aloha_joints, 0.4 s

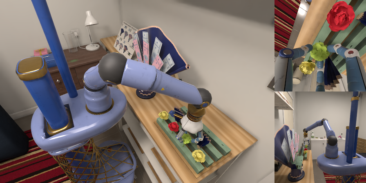R joints -89 -49 -124 96 -46 61 -20, 374 -395 122, -1 0 -100, 100 0 -1, 41, tips 0 -30 146, 24 14 146, -25 15 146. Torso joints 594. Base. Camera -6 -645 754, 34 68 -65, 89 -46 -2
[-1.553, -0.851, -2.157, 1.669, -0.796, 1.062, -0.354, 0.29, 0.000, -0.030, 0.146, 0.024, 0.014, 0.146, -0.025, 0.015, 0.146, 0.594, 0.000, 0.000, 0.000]

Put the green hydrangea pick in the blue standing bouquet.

[-1.525, -0.803, -2.105, 1.642, -0.749, 1.133, -0.384, 0.19, 0.000, -0.018, 0.143, 0.013, 0.007, 0.141, -0.014, 0.008, 0.142, 0.594, 0.000, 0.000, 0.000]
